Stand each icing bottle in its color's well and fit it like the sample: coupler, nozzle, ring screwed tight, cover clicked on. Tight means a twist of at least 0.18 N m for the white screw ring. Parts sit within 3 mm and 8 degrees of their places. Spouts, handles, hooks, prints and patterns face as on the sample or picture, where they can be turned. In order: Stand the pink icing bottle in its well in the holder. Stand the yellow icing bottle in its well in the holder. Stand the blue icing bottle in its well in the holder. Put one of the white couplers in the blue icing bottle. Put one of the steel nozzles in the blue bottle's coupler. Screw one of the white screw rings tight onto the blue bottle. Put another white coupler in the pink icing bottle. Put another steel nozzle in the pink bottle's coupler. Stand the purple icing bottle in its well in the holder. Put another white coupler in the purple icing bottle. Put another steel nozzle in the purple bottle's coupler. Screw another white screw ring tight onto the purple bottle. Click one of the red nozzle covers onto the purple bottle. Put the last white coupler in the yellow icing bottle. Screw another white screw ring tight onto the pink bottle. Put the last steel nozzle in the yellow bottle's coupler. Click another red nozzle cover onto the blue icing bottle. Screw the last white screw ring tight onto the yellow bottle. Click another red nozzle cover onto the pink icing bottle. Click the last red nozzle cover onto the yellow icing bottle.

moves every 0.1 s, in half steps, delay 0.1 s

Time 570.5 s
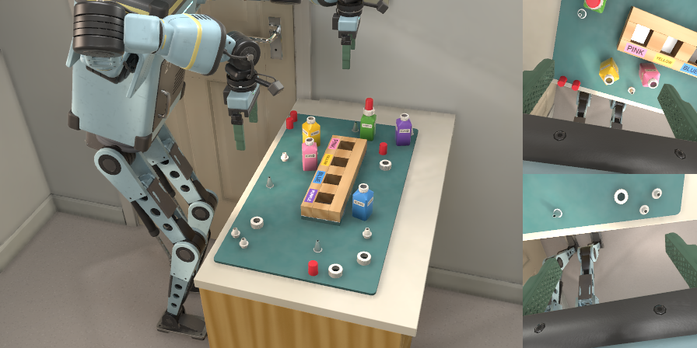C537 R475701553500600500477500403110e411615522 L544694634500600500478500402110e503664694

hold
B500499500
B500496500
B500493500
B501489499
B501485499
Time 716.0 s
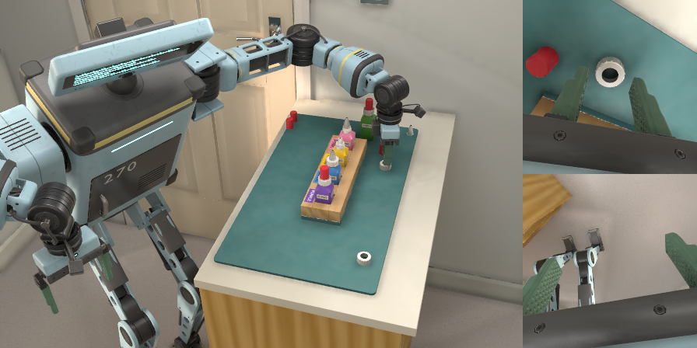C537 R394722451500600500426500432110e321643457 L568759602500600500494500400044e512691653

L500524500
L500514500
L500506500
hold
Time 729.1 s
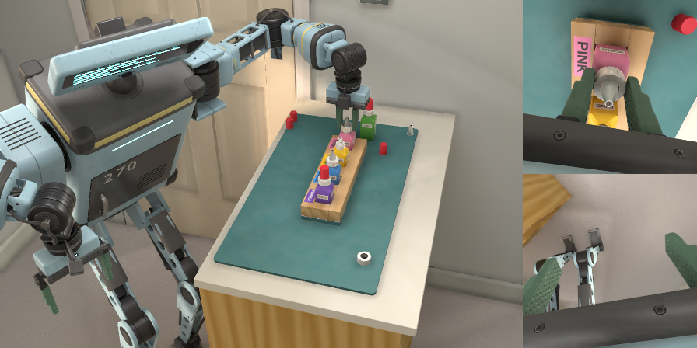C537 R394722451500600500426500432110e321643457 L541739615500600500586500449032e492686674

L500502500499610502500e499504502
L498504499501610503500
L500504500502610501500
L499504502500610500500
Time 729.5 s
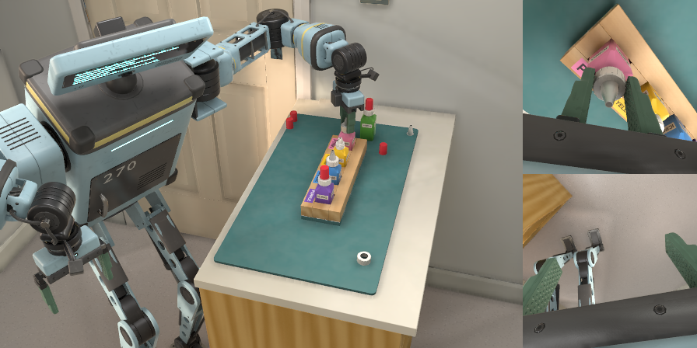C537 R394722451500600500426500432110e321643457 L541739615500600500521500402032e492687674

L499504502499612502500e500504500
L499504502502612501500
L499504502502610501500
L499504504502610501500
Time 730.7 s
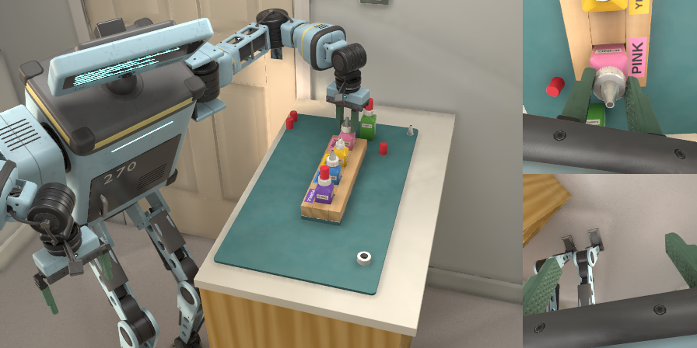C537 R394722451500600500427500432110e321643457 L541739615500600500424500565032e492687674

L501504503502610501500
L501504503500610500500
L501504503500610500500e500504500
L501504503500610500500
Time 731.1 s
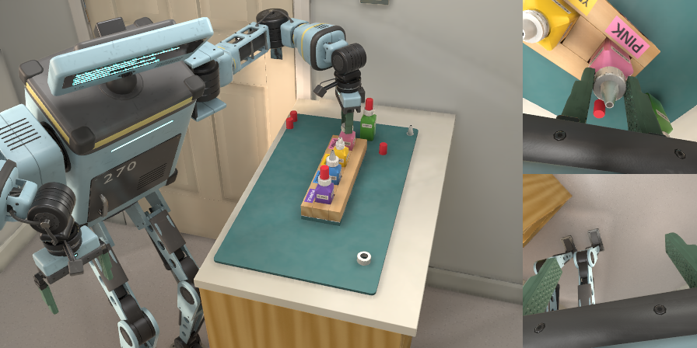C537 R394722451500600500427500432110e321643457 L541739615500600500497500600032e492686674

L502504501500610500500
L502504501500602500500
L502504501500564500500
L502504501500524500500
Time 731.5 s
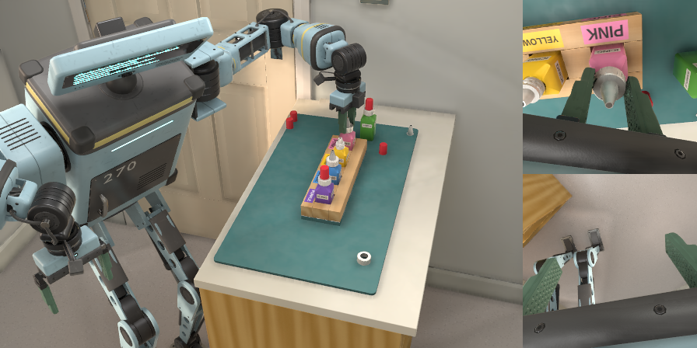C537 R394722451500600500427500432110e321643457 L541739615500600500567500574032e492686674

hold
hold
L500500500500500500500
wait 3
L500502500500456500510
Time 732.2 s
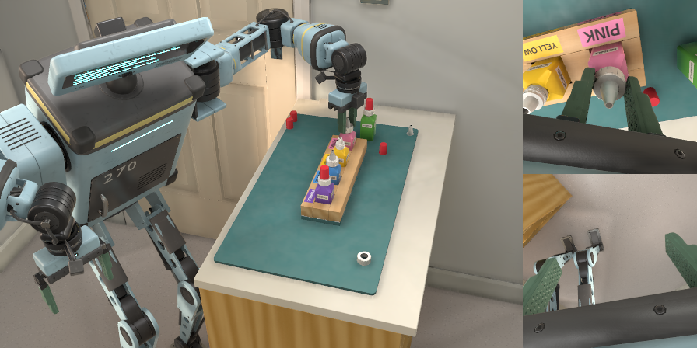C537 R394722451500600500427500432110e321643457 L541739615500600500571500570032e492686674

L500502500500416500500
L500500500500398500500
L500498500503394499500e503504499
L500498500503392499500
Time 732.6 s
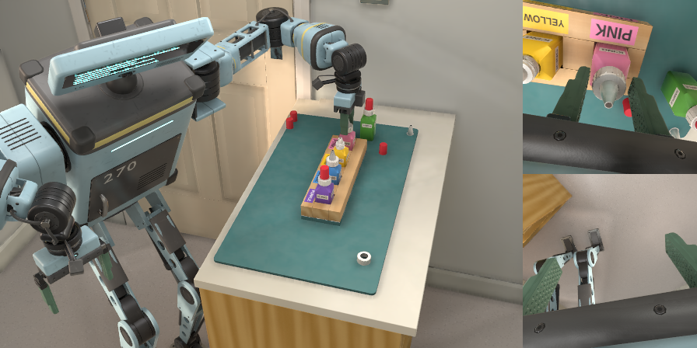C537 R394722451500600500426500432110e321643457 L541740615500600500528500596042e492685674

L501500498500392500500
L500502500500390500500
L500500500500390500500e500502500
L500500500500392500500
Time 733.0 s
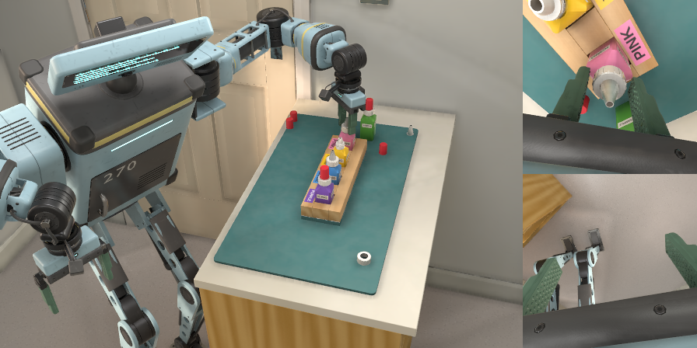C537 R394722451500600500426500432110e321643457 L541739615500600500450500586042e492685674

L500500500500392500500
L500500500501392498500e500500500
L500500500501392498500
L500500500500392500500
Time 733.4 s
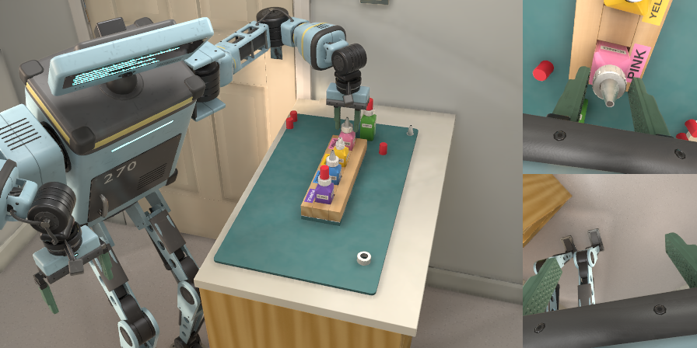C537 R394722451500600500427500432110e321643457 L541739615500600500403500522042e492686674

L500500500500390500500e499504502
L500500500500390500500
L500500500500392500500
L500500500500392500500
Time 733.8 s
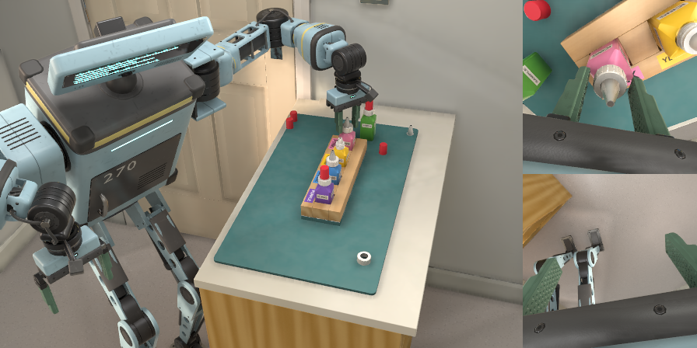C537 R394722451500600500427500432110e321642457 L541739615500600500417500444042e492686674

L500500500500392500500e500502500
L500500500500392500500
L500500500500392500500
L500500500501390498500
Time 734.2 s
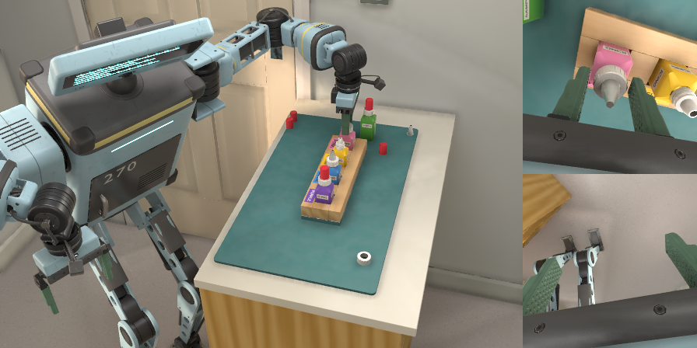C537 R394722451500600500427500432110e321643457 L541739615500600500483500401042e492686674

L500500500501392498500e500502500
L500500500500392500500
L500500500500392500500
L500500500500392500500e499504502
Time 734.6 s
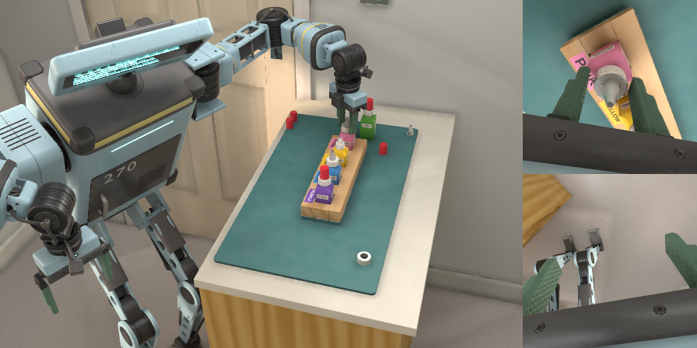C537 R394722451500600500427500432110e321643457 L541739615500600500561500421042e492685674

L500500500500394500500
L502500501501430498500
L500500500500472500500
hold
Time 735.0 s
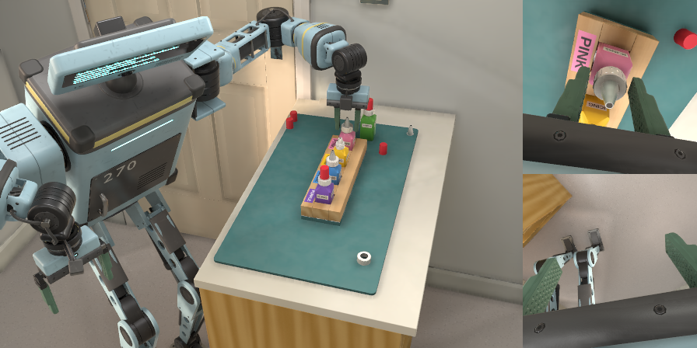C537 R394722451500600500426500432110e321642457 L541740615500600501598500479042e492685674

L500500500500500500500
L500500500500504500487
L500500500500536500500
L500500500500580500500
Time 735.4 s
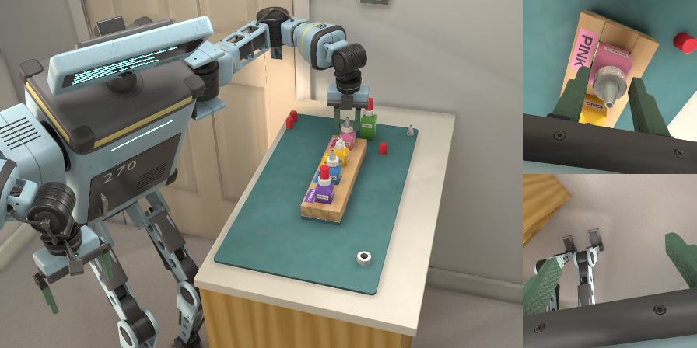C537 R394722451500600500427500432110e321642457 L541739615500600500598500480039e492685674

L500502500500604500500e500502500
L500502500500608500500
L500502500500608500496
L500504500500608500500e500502500
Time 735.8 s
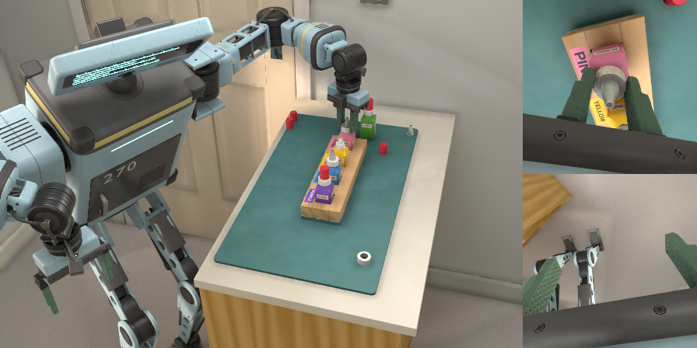C537 R394722451500600500426500432110e321643457 L541739615500600500563500423032e492685674

L499504502500608500500
L499504502499608502500
L499506502499610502500e500504500
L499506502500608500500
